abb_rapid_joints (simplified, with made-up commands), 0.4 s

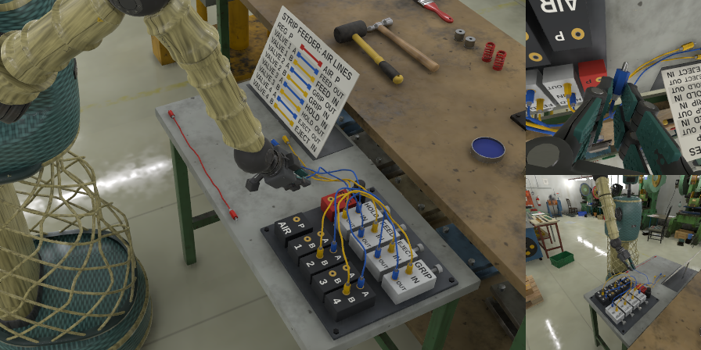R joints 140 25 -8 120 -75 21 56, 716 -323 905, 53 37 -77, -7 92 39, 13. Torso joints 636. Base. Camera 431 -1490 2052, 12 72 -69, 99 -16 0
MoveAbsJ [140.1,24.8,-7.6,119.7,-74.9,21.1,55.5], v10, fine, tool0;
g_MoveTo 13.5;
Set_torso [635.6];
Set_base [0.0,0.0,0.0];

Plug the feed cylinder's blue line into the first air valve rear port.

MoveAbsJ [138.0,29.3,-14.9,117.1,-75.8,34.8,35.2], v200, fine, tool0;
g_MoveTo 0.0;
